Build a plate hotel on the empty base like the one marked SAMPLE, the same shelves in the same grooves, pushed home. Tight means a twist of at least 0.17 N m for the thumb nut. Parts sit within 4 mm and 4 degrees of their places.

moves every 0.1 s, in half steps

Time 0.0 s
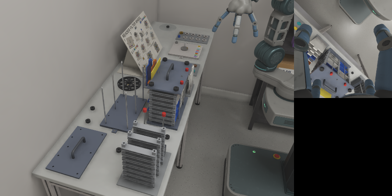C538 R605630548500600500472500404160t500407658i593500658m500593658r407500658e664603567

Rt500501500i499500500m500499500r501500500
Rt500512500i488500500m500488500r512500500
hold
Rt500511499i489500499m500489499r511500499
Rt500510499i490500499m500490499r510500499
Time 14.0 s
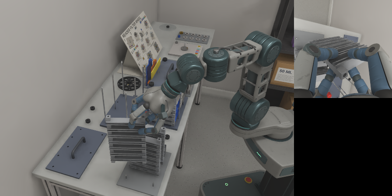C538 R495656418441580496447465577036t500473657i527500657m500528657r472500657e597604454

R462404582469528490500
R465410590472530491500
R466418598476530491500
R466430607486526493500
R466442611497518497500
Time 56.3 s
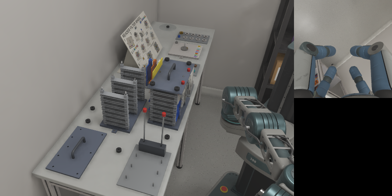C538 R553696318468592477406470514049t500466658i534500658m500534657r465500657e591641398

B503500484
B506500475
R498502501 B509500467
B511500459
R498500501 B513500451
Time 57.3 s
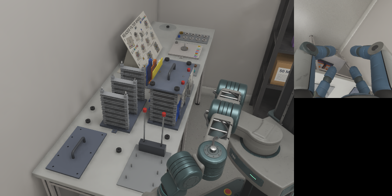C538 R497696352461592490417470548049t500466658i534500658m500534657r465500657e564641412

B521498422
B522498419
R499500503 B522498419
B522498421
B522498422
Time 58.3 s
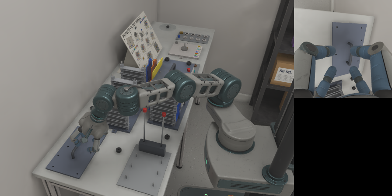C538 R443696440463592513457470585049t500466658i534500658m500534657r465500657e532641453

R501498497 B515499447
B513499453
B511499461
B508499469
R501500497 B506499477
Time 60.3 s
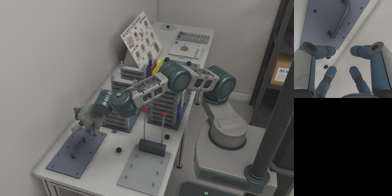C538 R435702466451578539439437548049t500466658i534500658m500534657r465500657e528637461

R478526484458488499500e518512556
R472532475446520491500
R468538472447548484500
R474538474456560480500
R482544479469546483500
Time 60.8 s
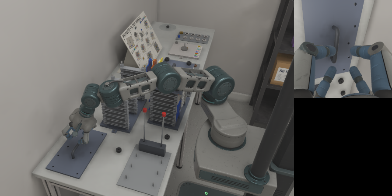C538 R428712459464593513454470584049t500466658i534500658m500534657r465500657e520643468

R492546491483524490500
R497528499492510497500
hold
hold
R501500502
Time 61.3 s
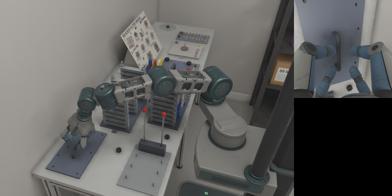C538 R427717458468594511460476588049t500466658i534500658m500534657r465500657e516647469

R500504500
R502516499
R502528499501498502500
R501534502e500522500
R500532500e497522499
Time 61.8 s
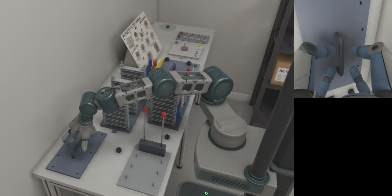C538 R427723459467594511459475588049t500466658i534500658m500534657r465500657e517650469

R500520500e500516500
R500506500500500500500e500506500
hold
hold
Rt500505500i495500500m500496500r505500500
hold
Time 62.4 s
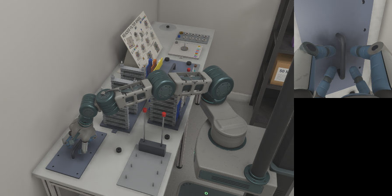C538 R427725458467594511459475588048t500467658i533500658m500534657r466500657e517652469

Rt500505500i495500500m500496500r505500500
Rt500505500i495500500m500496500r505500500
Rt500505500i495500500m500496500r505500500
Rt500505500i495500500m500496500r505500500
Rt500505500i495500500m500496500r505500500
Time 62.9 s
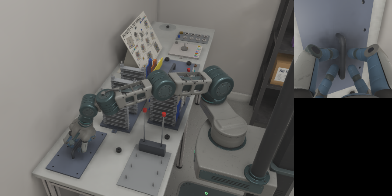C538 R427725458467594511459475588033t500475658i526500658m500528657r474500657e517652469

Rt500505500i495500500m500496500r505500500
Rt500505500i495500500m500496500r505500500
Rt500505500i495500500m500496500r505500500
Rt500501500i495500500m500496501r505500500
Ri499500500m500496501r501500500
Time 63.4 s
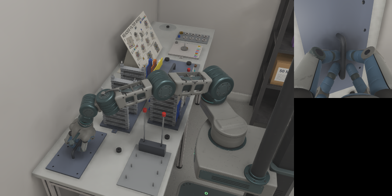C538 R427725458467594511459475588023t500481658i520500658m500523657r479500658e517652469

Rm500495500
Rm500494499
Rt500502499i497500499m500498499r503500499
Rt500509496i486500494m500488494r514500494
Rt500516492i475500487m500478488r524500487
Rt500520488i470500481m500471481r530500481
R500494500t500519489m500472482
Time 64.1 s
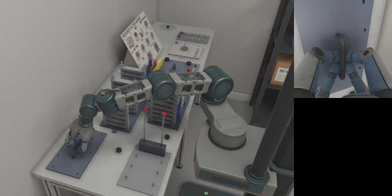C538 R427725459467594511459475588015t500483657i517500657m500517657r483500657e517652469

R500472500t500518490m500473483r528500482
R502444499
R508414499501500502500
R514396496
R520388496503500503500
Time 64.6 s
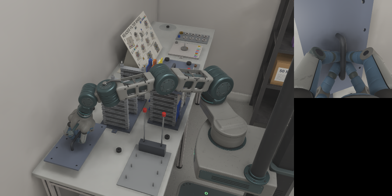C538 R428712458467594511459475588014t500483656i516500657m500516657r483500657e519643469

R525388493504502505500
R529388492504502505500
R530388493506502504500
R532390499506500504500
R538394507506500504500e528440494
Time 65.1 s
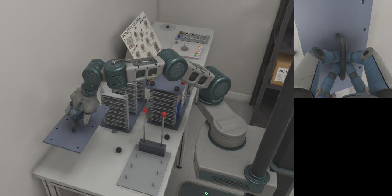C538 R436680457462591515461470587014t500484656i516500657m500516657r483500657e526625466

R545400528504502505500
R549414546504502505500
R552436569504500505500
R551458587503498503500
R552476597
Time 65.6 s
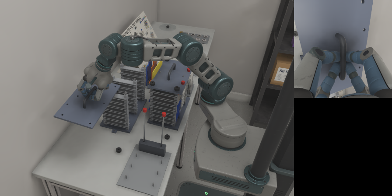C538 R447662468458589518462465586014t500484656i516500657m500516657r483500657e540614474

R549486601500498500500
R549488601
R551486602497500497500e559498544
R551486600495500493500e550496544
R549488601495500493500e543498542
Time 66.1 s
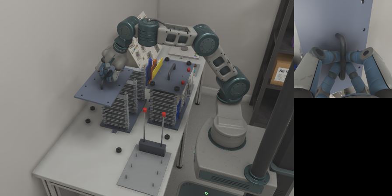C538 R462658497460590516460467586014t500484656i516500657m500516657r483500657e557611486

R549490601494500492500e535498544
R550492598494500492500
R544498590494502492500
R537508575495502493500
R523524547496500495500
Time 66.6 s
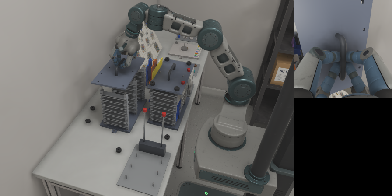C538 R474658521466593512459474587014t500484656i516500657m500516657r483500657e564612497

R511532519
R503522503
hold
hold
hold
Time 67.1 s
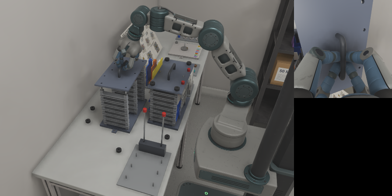C538 R476663524467594511458476588014t500484656i516500657m500516657r483500657e566613498

R500498500
R500502500501502502500
R502506499502502504500
R502508499502502504500
R502508499502502504500
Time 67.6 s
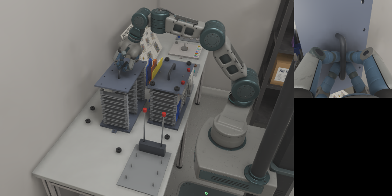C538 R476664524466593512460474588014t500484656i516500657m500516657r483500657e567613498

R500510500
R502510499
R502510499
R500508500
R500508500
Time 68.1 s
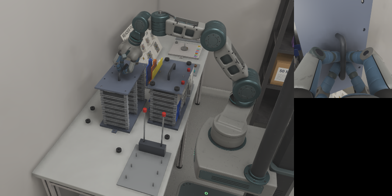C538 R476668524465593512461473588014t500484656i516500657m500516657r483500657e568613497

R502508499
R502508499
R500508500t500516491i473499482r528499482e499510498
R500506500
hold
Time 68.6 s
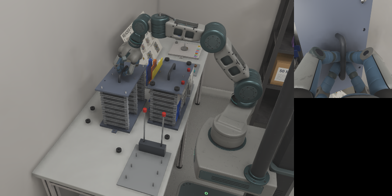C538 R476670524465593513461473588014t500484656i516500657m500516657r483500656e568614497

hold
R500500500t500512494i480499489m499480489r520499489
Rt500503498i494500497m500494497r506500497
Rt500499500i501500500m500501500r499500500
Rt500497500i503500500m500503500r497500500
Rt500495500i506500500m500506500r495500500
Rt500490501i511500500m500511500r490500500
Rt500489501i511500500m500511500r489500500
Rt500494500i506500500m500506500r494500500
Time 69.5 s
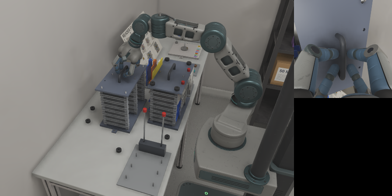C538 R476670524465593513461473588031t500475657i525500657m500525657r475500657e568614497

Rt500499500
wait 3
R500492500
R500466500
R497438499
R486418498500496496500
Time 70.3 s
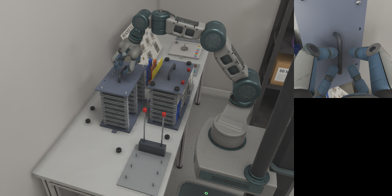C538 R476665524465593512461473588039t500471657i529500657m500529657r471500657e567613497

R472416495501492493500
R457434491503490492500
R451452487505490491500
R450468485504490489500
R450480485505490491500
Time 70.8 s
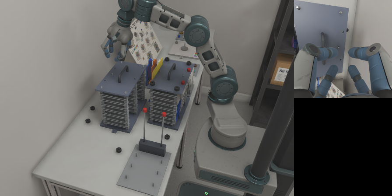C538 R467647522469595511452475584039t500472657i529500657m500529657r471500657e549607497

R454488485508492492500
R456492484508492492500
R457500482508492492500
R457506482508494494500
R458512479511496495500
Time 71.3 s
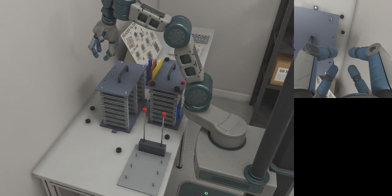C538 R453644518475596513443475579039t500472657i529500657m500529657r471500657e530603484

R451524473515496495500
R438546459523498497500
R428568451527502497500
R428586444532506499500
R430598439534508503500
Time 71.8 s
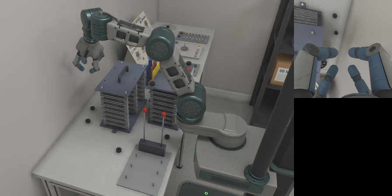C538 R437657508478593531442462573039t500472657i529500657m500529657r471500657e514607465

R436602439533508505500
R440606443529508507500
R445614450524510505500
R454618459514512502500
R467622475499512498500
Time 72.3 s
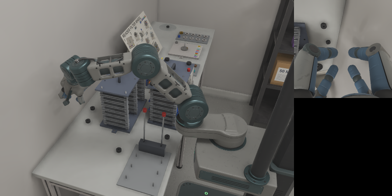C538 R422686495480583552450445567039t500472657i529500657m500529657r471500657e500617452

R484622498482514495500
R508612527460512489500
R528596549443510486500
R539582559438508483500
R537574554443504484500
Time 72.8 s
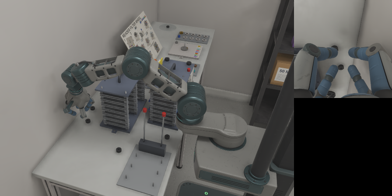C538 R425714501494597522454478586038t500472657i529500657m500529657r471500657e493626470

R528568538458502488500
R517560523473502494500
R508536509486500498500
R504514505
hold
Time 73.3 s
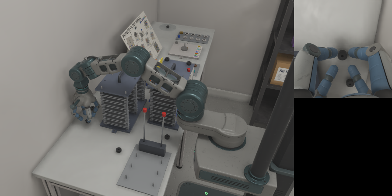C538 R429726506500600501455500589038t500472657i529500657m500529657r471500657e492634484

hold
R500512500
R502522499500502500500
R501526497
R499522498
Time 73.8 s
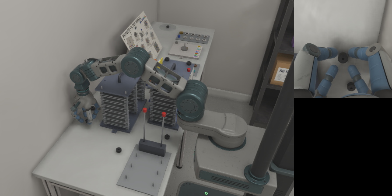C538 R429729506500600500455500589038t500472657i529500657m500529657r471500657e492635484

R500514500
hold
hold
hold
Rt500504500i495500500m500496500r504500500
hold
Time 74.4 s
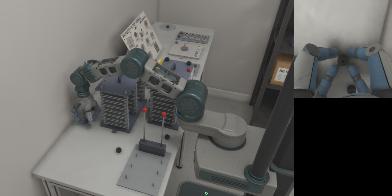C538 R429731506500600500455500589035t500473657i527500657m500528657r473500657e491636484

Rt500504500m500496500
Rt500504500i495500500m500496500r504500500
Rt500504500i495500500m500496500r504500500
Rt500505500m500496500
Rt500505500i495500500m500496500r504500500
Rt500505500i495500500m500496500r504500500
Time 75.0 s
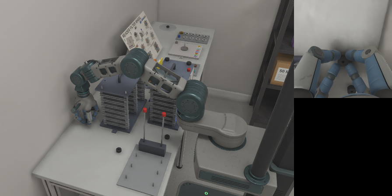C538 R429731506500600500455500589022t500481657i520500657m500521657r478500657e491636484

Rt500501500i495500500m500499500
Rt500502499i497500498m500497499r502500499
Rt500507496i490500494m500490495r509500495
Rt500511494i484500491m500483492r516500492
R500496500500498500500t500512494i482500490m500482491r517500491
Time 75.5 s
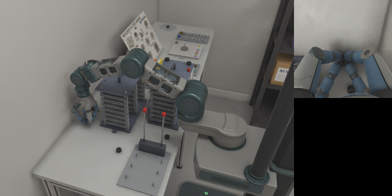C538 R429731506500600500455500589018t500483657i518500657m500520657r481500657e491636484

R499476498500492500500i483500491
R498452490500482500500
R495438459501454497500
R490436428502424495500
R485436406504410494500
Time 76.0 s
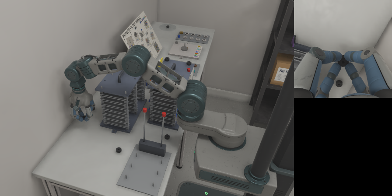C538 R427718495501600501423500563018t500483657i518500657m500520657r481500656e493631479

R485432406504410494500
R491422425503414497500
R496410451504418498500
R504400483503426503500
R506394504505434507500
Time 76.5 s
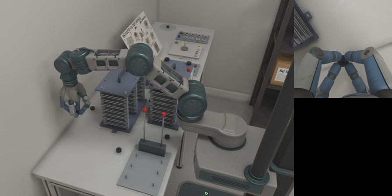C538 R425694482498600506400499494018t500483657i518500657m500520657r481500656e496623468

R510394524506442508500
R514398533508446508500
R517412534507450506500
R520426531508452503500
R524440531507450501500
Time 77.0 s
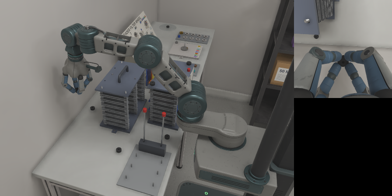C538 R429669490488599508415494448018t500483657i518500657m500520657r481500656e504615468

R530452528508444499500
R542464532507434495500
R550474530506422489500e531476506
R561490530504412485500e542474525
R565506524501406482500e551476541
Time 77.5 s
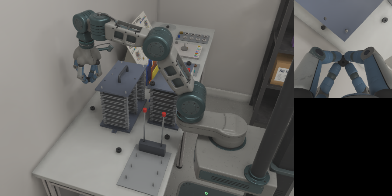C538 R440662496490599506461501408018t500483657i518500657m500520657r481500656e513608470

R566518526496406482500
R555520520495412485500
R534528509496434491500
R518536505498460495500
R505526502499482498500
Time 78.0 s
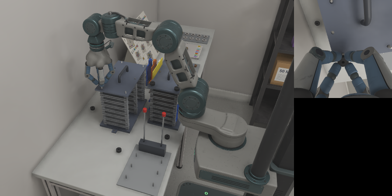C538 R452668500500600500527500404018t500483657i518500657m500520657r481500656e521605478

hold
hold
hold
R501500502
R501504502
R502508504
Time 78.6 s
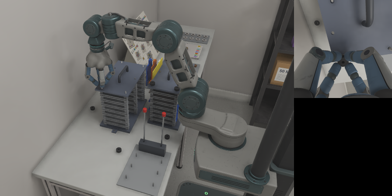C538 R453670501500600500529500404018t500483657i518500657m500520657r481500656e522605479

R502512504
R501512502
R500510500
R498514501t500509496i484500492m500483491r515500493
Rt500506497i489500494m500487493r510500495
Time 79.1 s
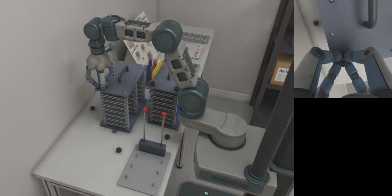C538 R453673501500600500529500404018t500483657i518500657m500520657r481500656e521605479

R501504502i488500494r511500495
Rt500508496i486500493m500485492r513500493
Rt500509496i485500493m500483492r515500493
R500500500t500510495i483500491m500482491r516500492
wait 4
R501502502t500505498i492500496m500491496r508500496
Rt500499500i499500500m500499500r499500500
R499504503t500498500i502500500m500502500r498500500
Rt500496500i504500500m500504500r496500500
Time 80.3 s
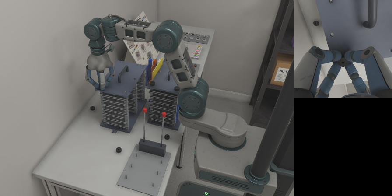C538 R453673501500600500529500404021t500481657i519500657m500521657r479500657e521605479

Rt500496500i505500500m500504500r496500500
hold
Rt500498500i502500500r499500500
Rt500498500i502500500
Rt500497500i502500500m500501500r499500500
R501502497i502500500
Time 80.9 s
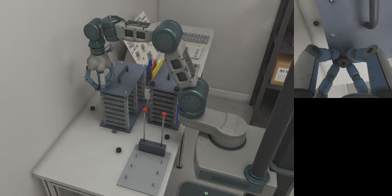C538 R453674501500600500529500404030t500476657i524500657m500525657r475500657e521605479

R509504492t500498501r499500501
R526502484
R525500498i501500500
R505498531
R478500540
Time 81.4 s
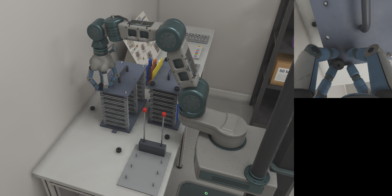C538 R455674502499600500529500404033t500474658i526500657m500525657r469500659e524604479

R456502519r507500497
R459502481r505500498
R482504453r501500499
R520500461m500495499
R545500483m500498500
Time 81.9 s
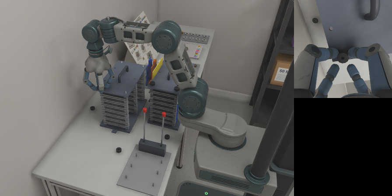C538 R452674497499600500529501404036t500471659i528500658m500526657r475500657e521605477

R539500518i496500499m500499500
R516500546t500505498i499500500m500501500
R482500543r501500500
R456502519r505500499
R460500483m500499500r504500499
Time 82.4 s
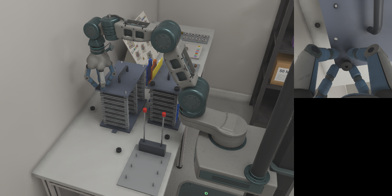C538 R451674503500600500529500404038t500474657i526500657m500532659r473500657e520606481

R482502453m500493498r501500500
R519502459
R545500483i495500499
R541500519
R520502546t500505499
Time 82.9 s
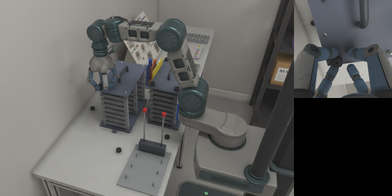C538 R456674500499600500529501404033t500473657i526500657m500526657r470500659e525603478

R481500541
R455502517i501500500r507500498
R459500481
R483502455t500499500r502500499
R520502461m500495499
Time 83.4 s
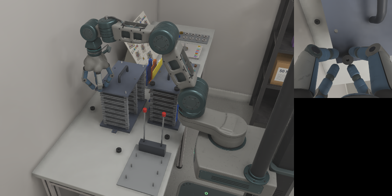C538 R450674499500600500529500404033t500474657i530500658m500526657r475500657e519606479

R545500483i495500499m500499500r499500500
R540500517i496500499
R517500545t500505498
R482500543i499500500r501500500
R454502520t500501500r506500498
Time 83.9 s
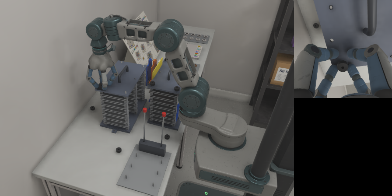C538 R453674504500600500529500404036t500474657i525500657m500529658r472500658e523605480

R460500483r505500499
R482502453m500493498r502500500
R519500459
R545500483
R541500519m500499500r499500500
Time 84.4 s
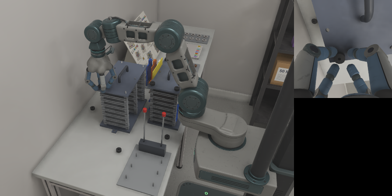C538 R455674498499600501529501404036t500470659i526500658m500526657r475500658e523604478

R517502545m500501500
R481500541t500503499m500501500
R454502520t500501500r506500498
R460500483
R483502455m500493498
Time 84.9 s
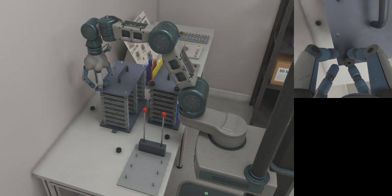C538 R450674502500600500529500404037t500475658i526500658m500530658r474500658e518607480

R519500459m500494499
R545500483m500498500
R540500517
R517502545t500505498
R481500541
